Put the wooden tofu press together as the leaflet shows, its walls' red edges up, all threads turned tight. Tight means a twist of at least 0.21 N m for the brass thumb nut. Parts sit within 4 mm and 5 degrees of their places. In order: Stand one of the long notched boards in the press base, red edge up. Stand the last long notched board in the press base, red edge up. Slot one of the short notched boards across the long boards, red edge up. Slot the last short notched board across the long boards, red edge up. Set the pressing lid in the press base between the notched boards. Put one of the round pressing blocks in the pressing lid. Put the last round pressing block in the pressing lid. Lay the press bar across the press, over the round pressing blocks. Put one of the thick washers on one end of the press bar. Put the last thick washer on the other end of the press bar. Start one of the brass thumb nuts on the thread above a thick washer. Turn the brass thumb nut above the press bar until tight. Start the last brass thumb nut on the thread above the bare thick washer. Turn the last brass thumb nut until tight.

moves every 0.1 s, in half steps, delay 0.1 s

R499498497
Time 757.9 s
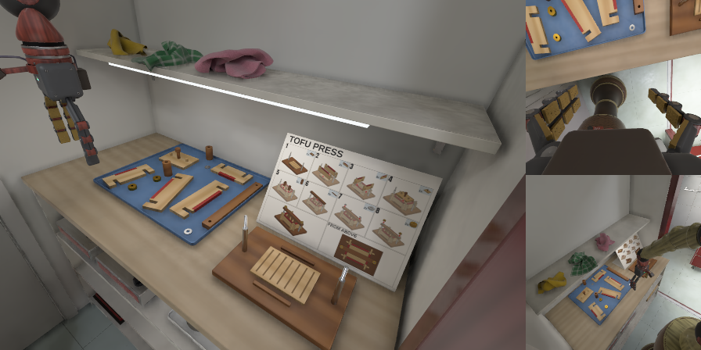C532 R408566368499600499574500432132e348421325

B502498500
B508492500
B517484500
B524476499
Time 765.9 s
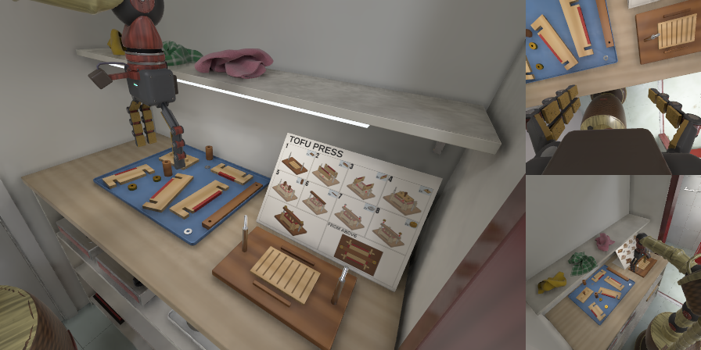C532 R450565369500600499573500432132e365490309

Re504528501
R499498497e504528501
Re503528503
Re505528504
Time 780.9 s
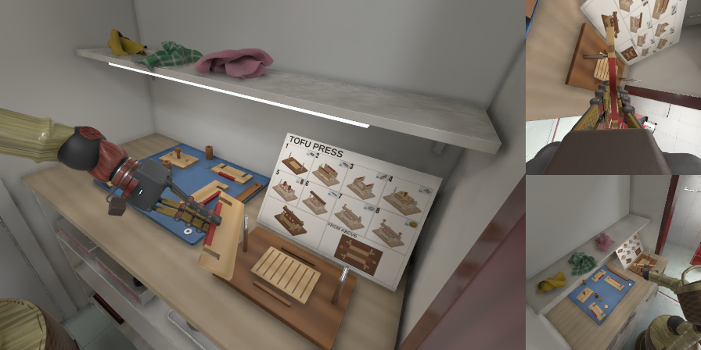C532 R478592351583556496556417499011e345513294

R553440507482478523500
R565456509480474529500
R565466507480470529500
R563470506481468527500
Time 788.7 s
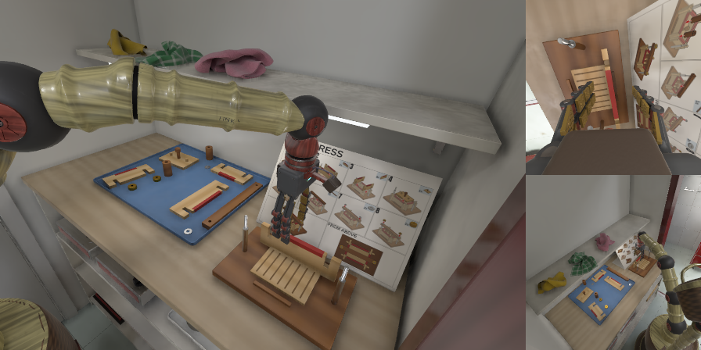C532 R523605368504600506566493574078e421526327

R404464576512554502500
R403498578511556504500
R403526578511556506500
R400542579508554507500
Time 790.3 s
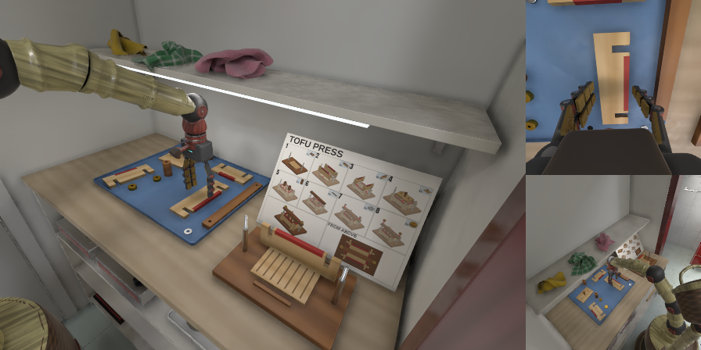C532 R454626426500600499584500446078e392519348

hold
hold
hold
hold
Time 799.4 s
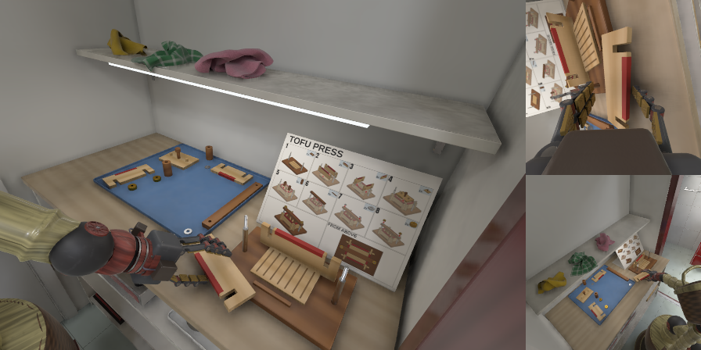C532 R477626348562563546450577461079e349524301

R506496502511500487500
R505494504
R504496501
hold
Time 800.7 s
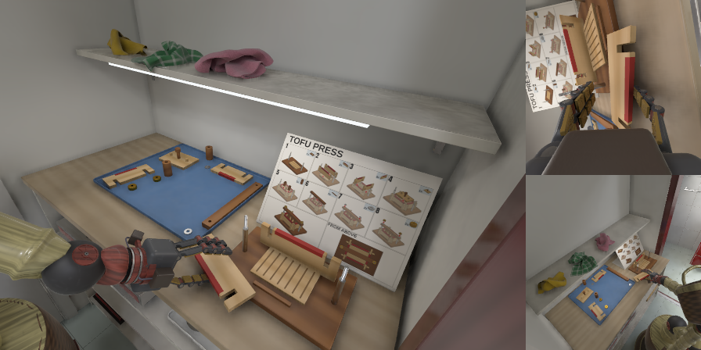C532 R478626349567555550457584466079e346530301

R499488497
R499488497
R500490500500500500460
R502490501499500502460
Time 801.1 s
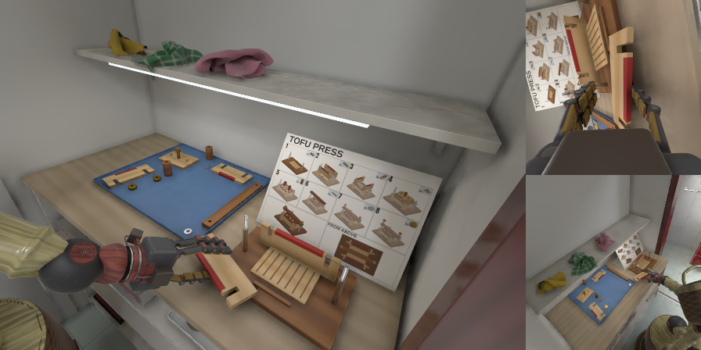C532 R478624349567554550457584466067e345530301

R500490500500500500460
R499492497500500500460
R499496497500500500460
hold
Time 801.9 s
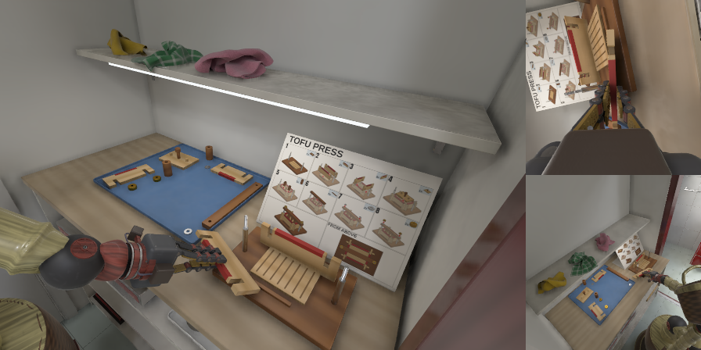C532 R479623349567555550457584466012e345529301

R499484497
R501472496
R506460496497498503500
R520436492489494509500
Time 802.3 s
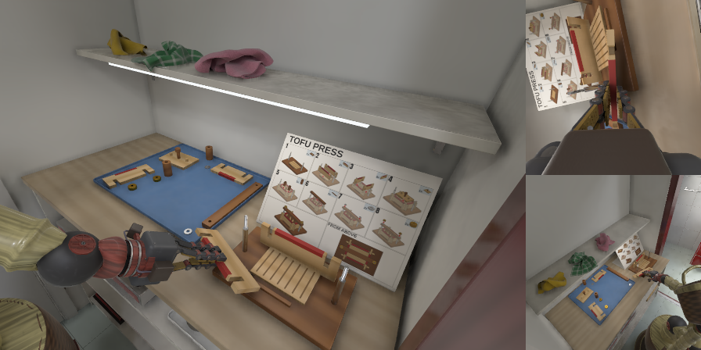C532 R479620349567555550457584466011e345527301

R534420486483492513500
R546418481479490518500e548440507
R552426477476490522500
R556438472472488522500
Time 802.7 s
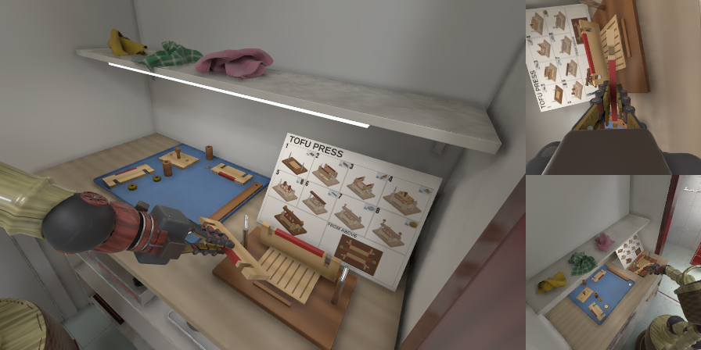C532 R485606347558566547452575455011e352513302

R569478470468482527500
R583518466463478534500
R592548463462476538500
R585556465465476535500
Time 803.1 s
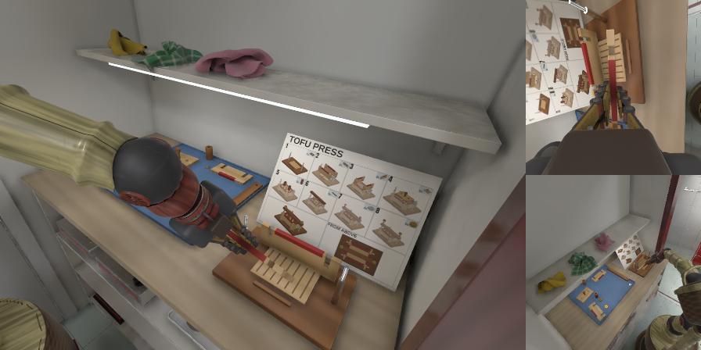C532 R499601341537586535445551434011e375508304

R559546473475482525500
R533528483485490514500
R509506492494496504500
R499498497497498501500
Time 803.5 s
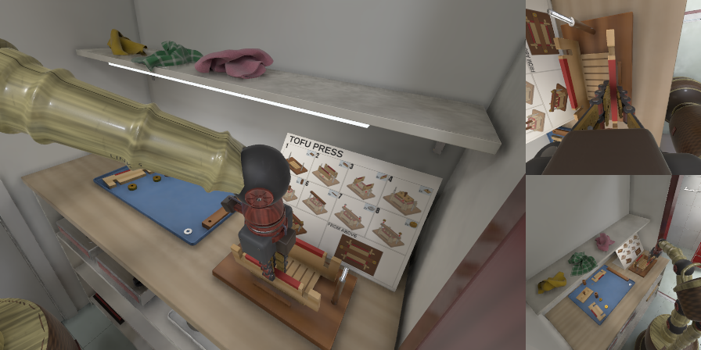C532 R513611335514597521447525419011e402515308

hold
hold
R499498502
hold
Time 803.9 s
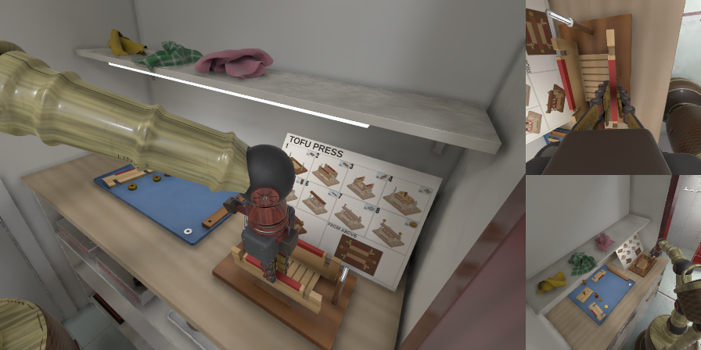C532 R513611334513597520447524418011e403516308

R497494503
hold
hold
hold
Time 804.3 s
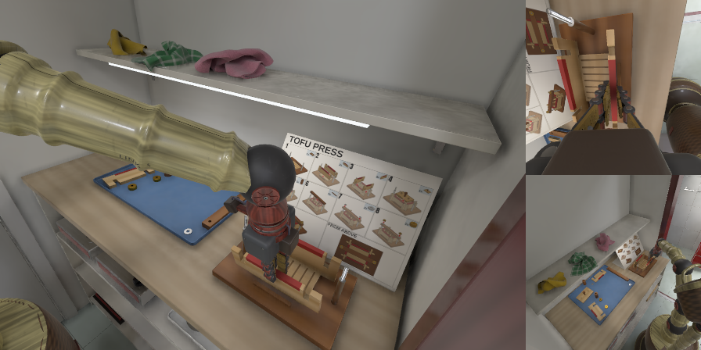C532 R513611335513597520447524418011e404516308

hold
hold
hold
hold
hold
R496496499
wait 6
R499502497503498503500
R501508496504498508500
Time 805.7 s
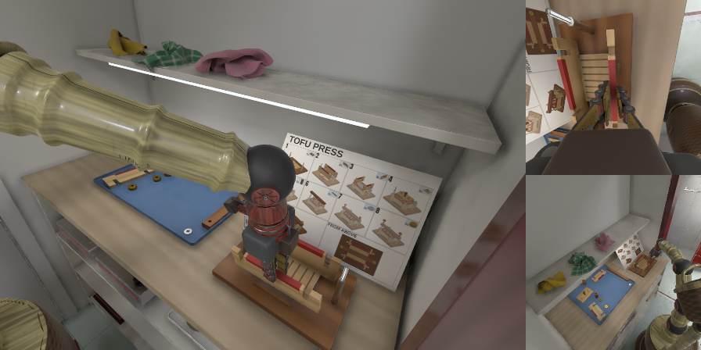C532 R513612335513597520447524418011e403516308

R501512496
R501508498
R496502499
R494498498
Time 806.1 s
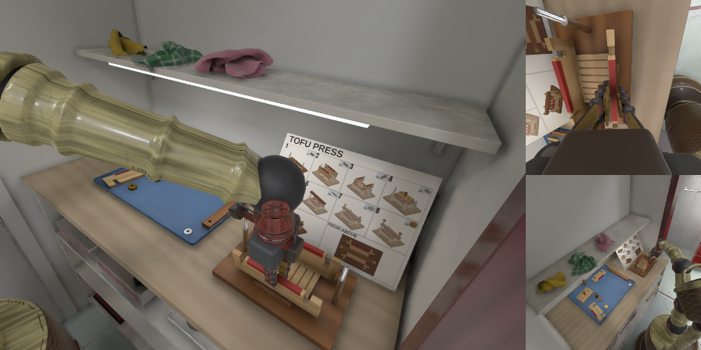C532 R514614334509597522447524418011e407518308

R494500498496500501500
R497500501492500504500
R504500508484500511500
R506502513476500515500
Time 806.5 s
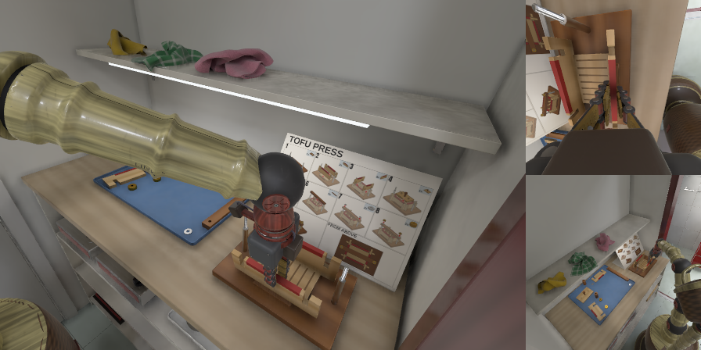C532 R514615334507598518447519417011e407518308

R508504515476500515500
R504504514481500513500
R502498507489500507500
hold
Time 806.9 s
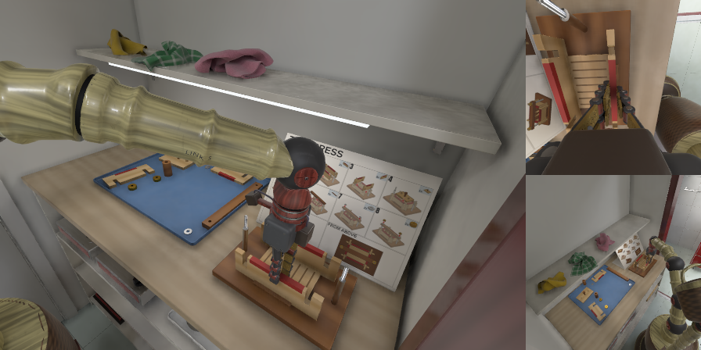C532 R516616337497600502446500416011e416523314

hold
hold
R496498501500500500540
R497498501500500500540
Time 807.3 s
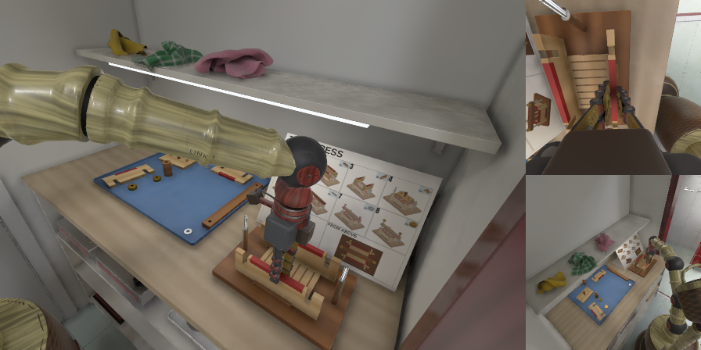C532 R516616337496600502446500416011e418524315

R497496501500500500540
R497496501500500500540
R496496499500500500540
R496496499500500500540
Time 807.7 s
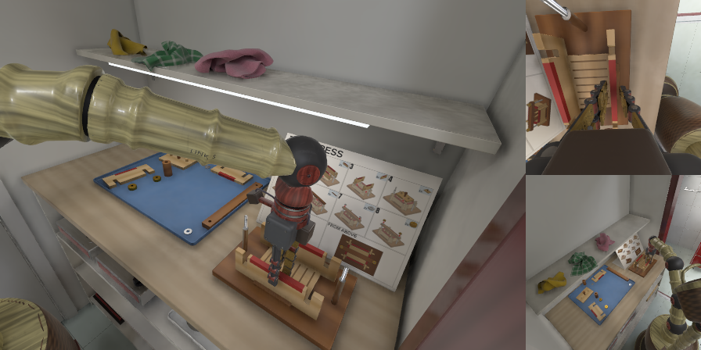C532 R516616337496600502446499416029e418524315

R496496499500500500540
R497496501500500500536
hold
hold
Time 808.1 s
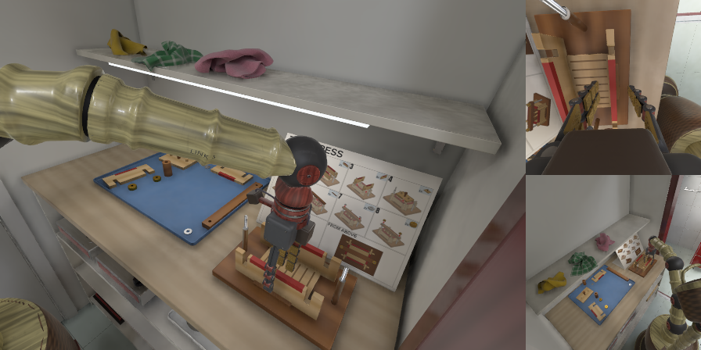C532 R516616337496600502446499416069e418524315

hold
hold
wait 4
R496490499
R496484499502500501500
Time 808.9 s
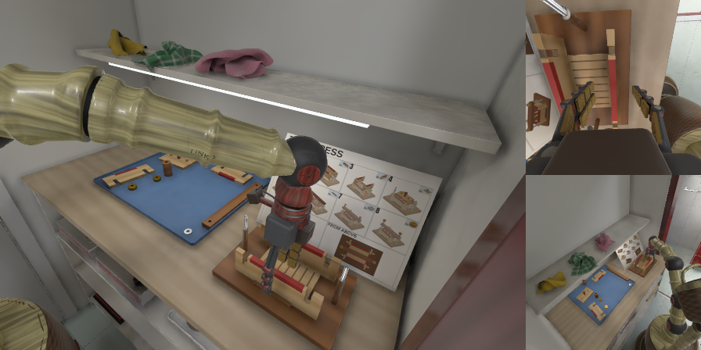C532 R516616337496600502446499416078e418524315

R496472501503498503500
R495462503505496504500
R482450515507486504500
R457438536510468508500
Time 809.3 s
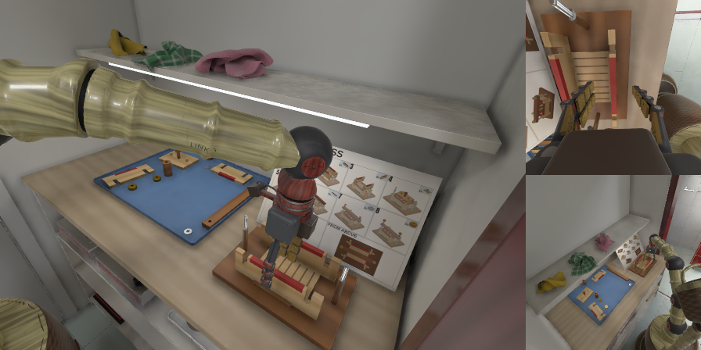C532 R516610338494600504448501415078e418523315

R431434562516450508500
R418436576521436507500
R411450586525428506500
R410470595528424505500
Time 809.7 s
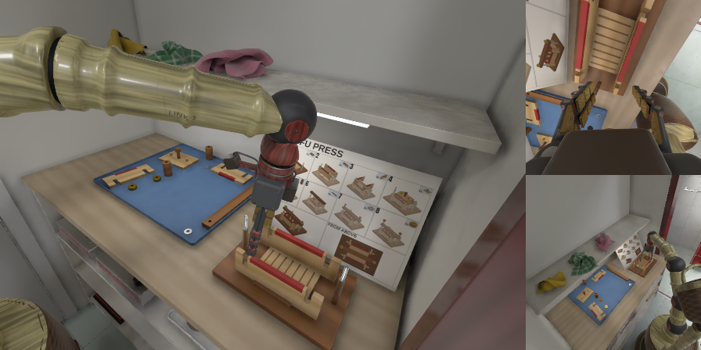C532 R499597354485598514490513401078e409517317

R413490600529422501500
R416502603532422498500
R424512603533424496500
R432522604535426495500
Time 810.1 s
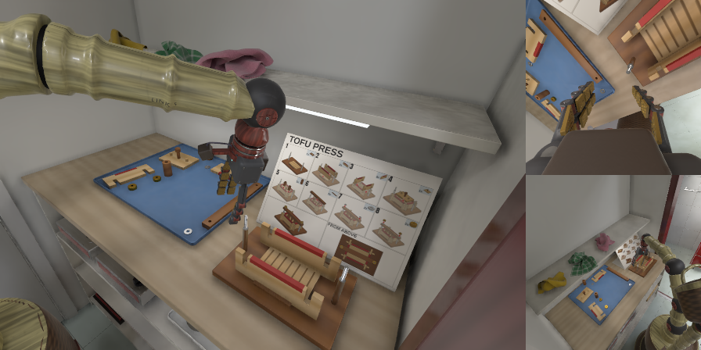C532 R484596372476594523538531413078e404515319

R444530608538426493500
R452536608539428492500
R462540610539432490500
R470538612540434488500
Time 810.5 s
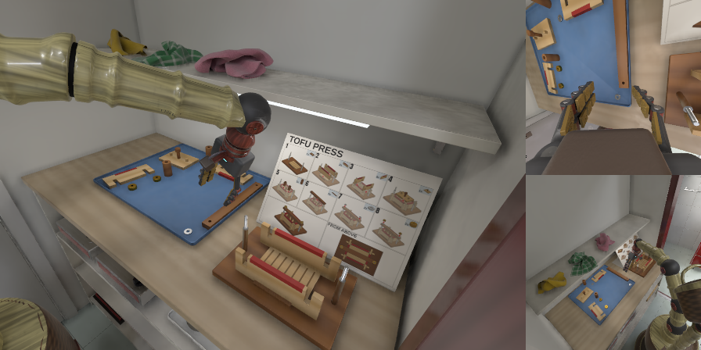C532 R474603395467589531577545454078e404518326

R478538613540434486500
R487538616540436481500
R495538618539438477500
R500538622536438474500
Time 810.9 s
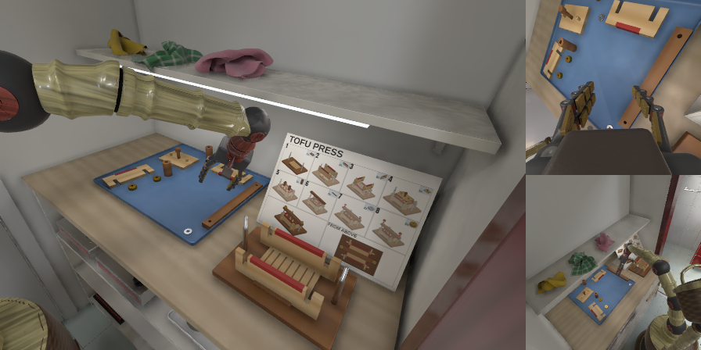C532 R470612419460583537591541507078e411526336

R508538625535438471500
R513538628533438469500
R516536625528438465500
R517532621519440462500
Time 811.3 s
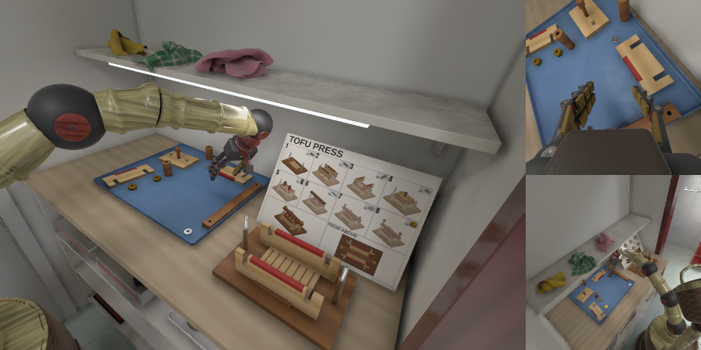C532 R473620445459583538582516555078e419539352

R514526604503450459500
R506518578487464456500
R500508552475476454500
R498504533467484453500
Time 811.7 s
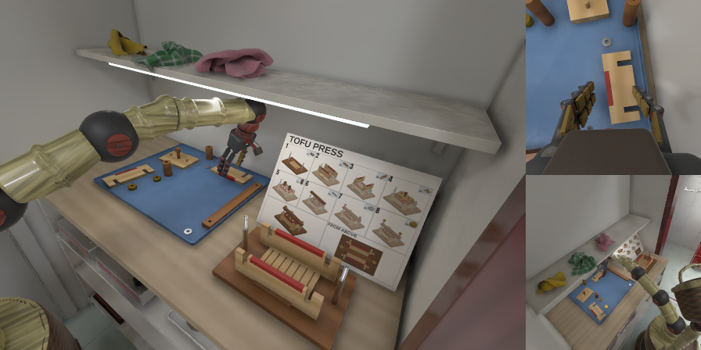C532 R475625466477595520559497581078e420557374

R497504522467490460500
R498504514475494469500
R500502506483498480500
hold
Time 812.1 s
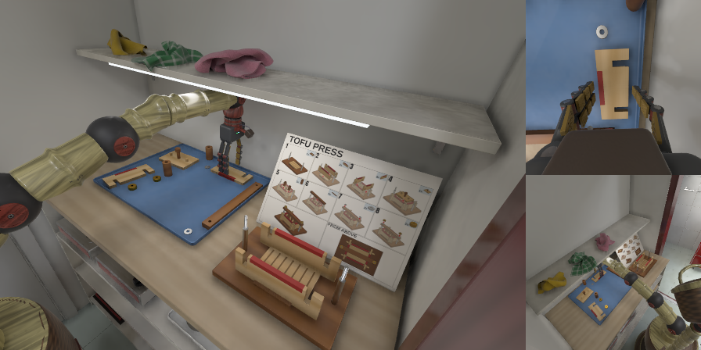C532 R475626470497600501553500585078e415564383

hold
hold
hold
hold
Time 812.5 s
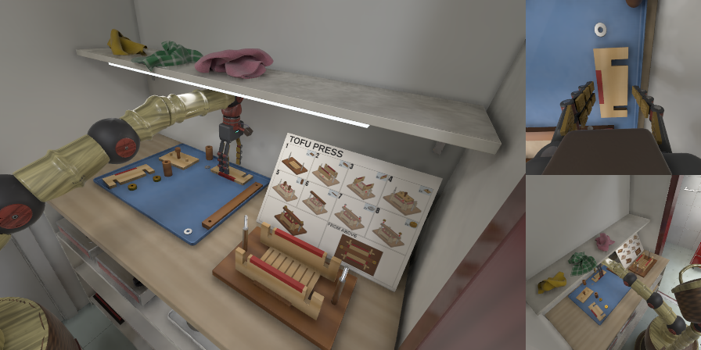C532 R476626470499600499554501584078e414565385

hold
hold
R499498491
R499500489
R499498491
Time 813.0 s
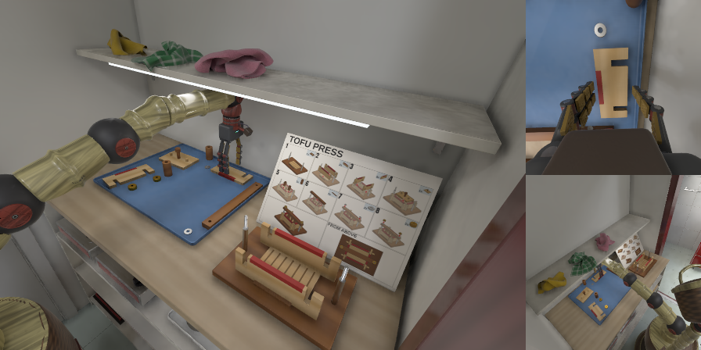C532 R475627470499600499554501584078e414564384

hold
hold
R497508495
R498518493
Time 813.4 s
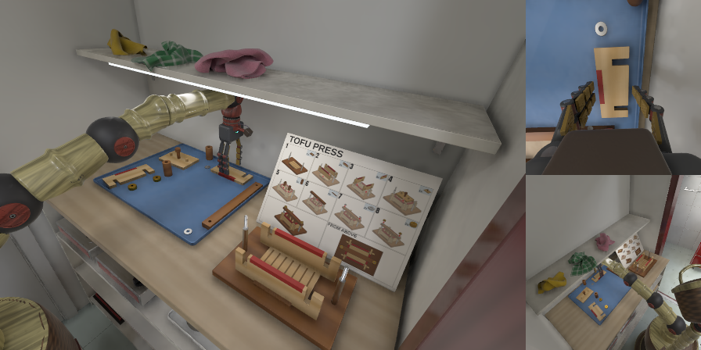C532 R475627469499600499554501584078e414564384

R500526494
R500526494
R499516496
hold
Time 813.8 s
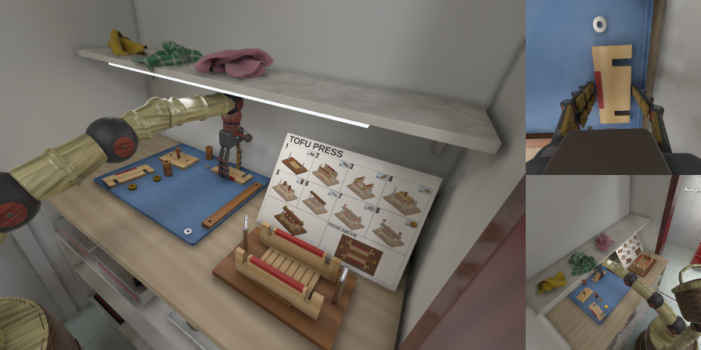C532 R476633469499600499554501584078e414564384

R497498495
hold
R499498496498500499460
R499496496500500500460
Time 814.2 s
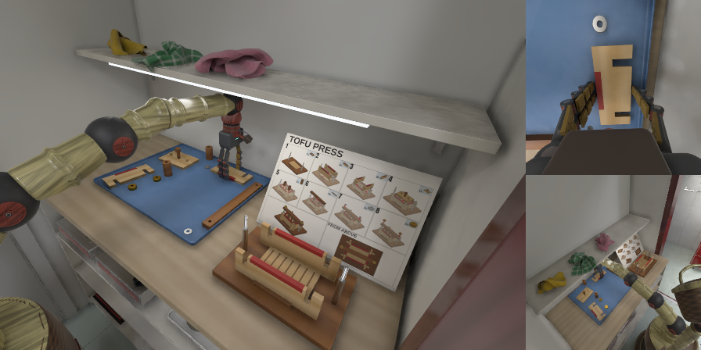C532 R476633469499600499554501584078e414564384

R497498497500500500460
hold
R497496495
R499496496500500500460
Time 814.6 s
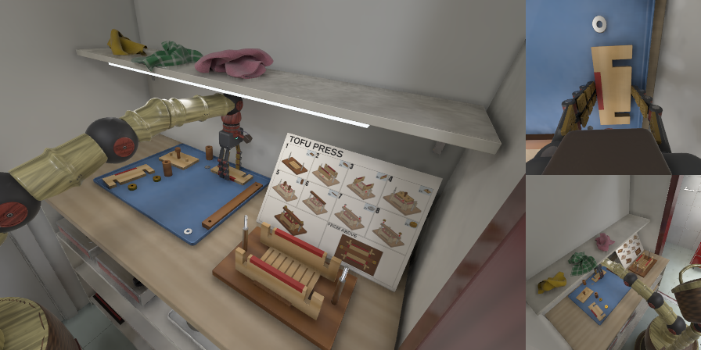C532 R475633469500600499554501584071e414565384

R499496496500500500460
R499496496500500500490
R499496496500500500490
R499496496500500500490
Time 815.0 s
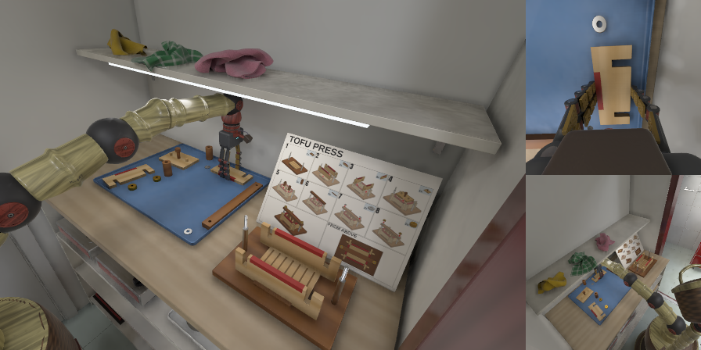C532 R476633469500600499554501584069e414565384

hold
hold
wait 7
R497492495511500493500
R496488492521500488500
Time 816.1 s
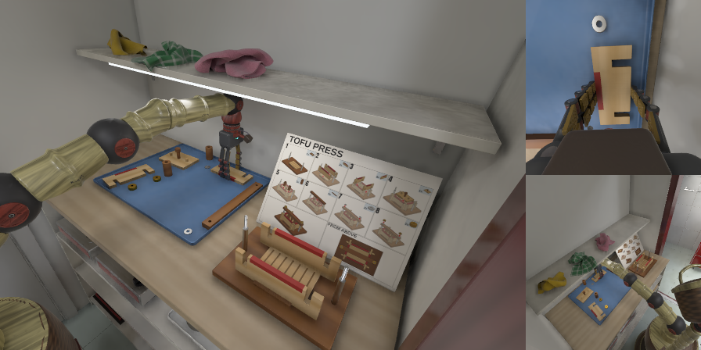C532 R476633469500600499554501584069e414565384

R494484487529500482500
R497482491534500480500
R497478491535500478500
R498472487534502480500
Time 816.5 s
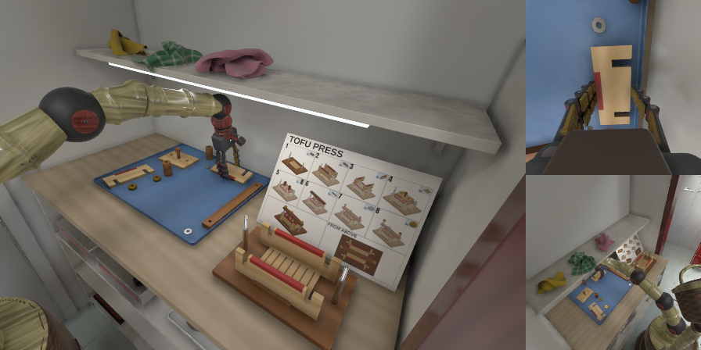C532 R475630468515596524551472581069e403542368

R501458477533504481500
R511434459532510485500
R522412438533518490500
R529398423535522495500
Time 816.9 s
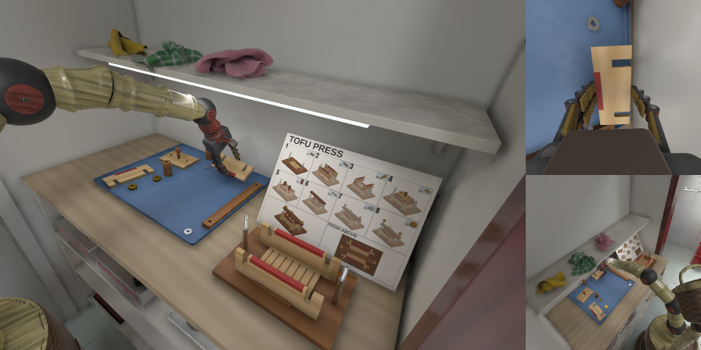C532 R477618461529585544552448567069e394528351

R532396416535522497500
R534394416531522502500
R533396418528522505500
R535394419527522507500
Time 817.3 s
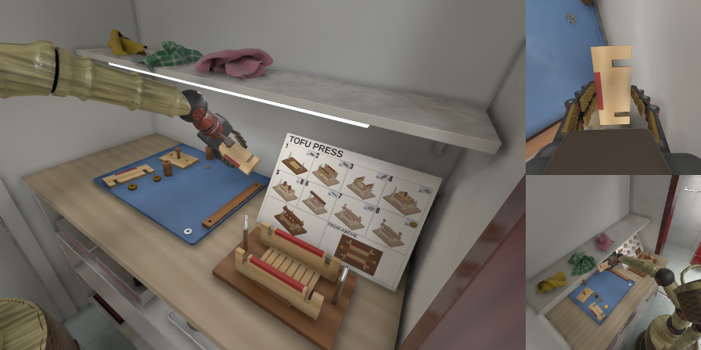C532 R484596444537573558561434543069e385518332

R536402415527522509500
R541416408523522514500
R546442399513526523500
R553470389504530533500
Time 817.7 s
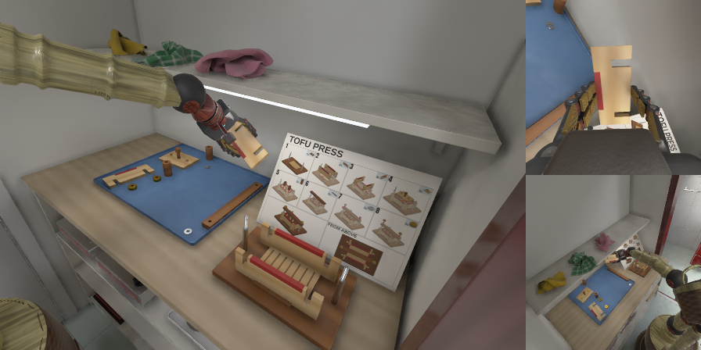C532 R491581427540566563572434523069e380515322

R558490382496532539500
R559498378490534543500
R559504376483538545500
R559516378479540544500
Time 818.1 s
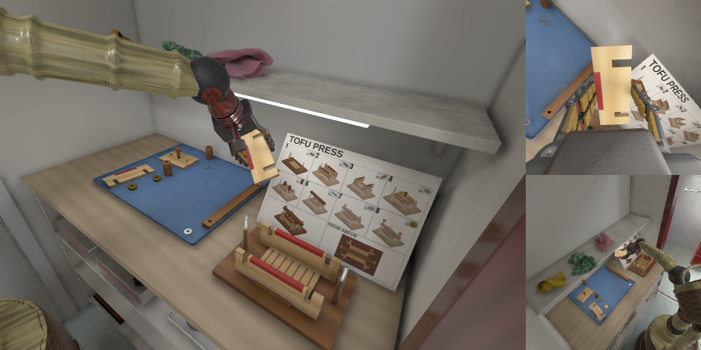C532 R502578403533579552591458505069e385512318

R559534385478540541500
R555552390477538537500
R554566392474538534500
R552572393470540532500
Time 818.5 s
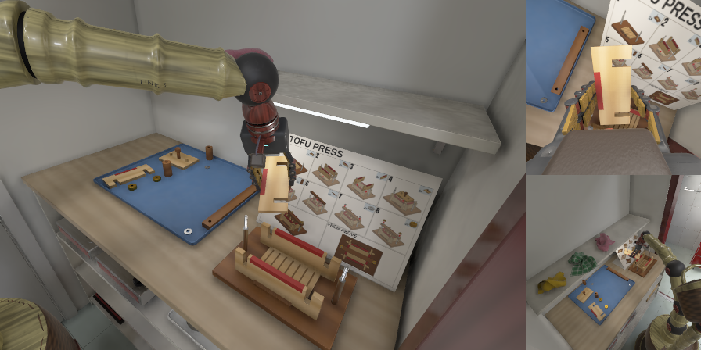C532 R514586379519593532597486483069e400516320

R551572395469542530500
R551572395469542525500
R546564406472538522500
R535550425475530517500
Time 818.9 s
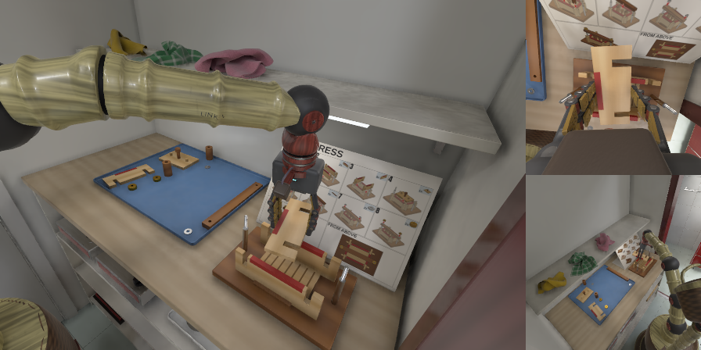C532 R525601357505599509590500456069e418525321

R523532451482520509500
R507514477
R498500493496502501500
R496496501
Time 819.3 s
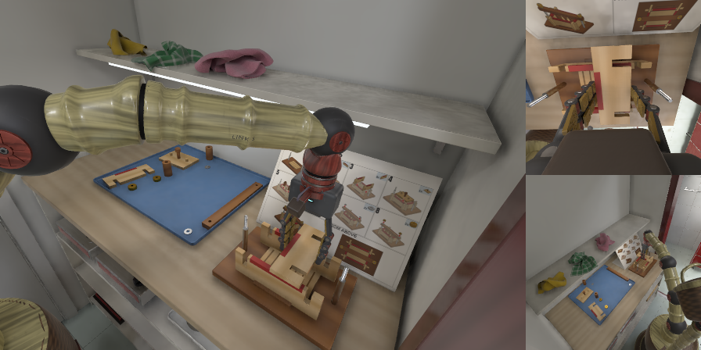C532 R530608348499600500584501446069e428533321

Re511488506
Re510488503
Re507484504
R496496499501500498500
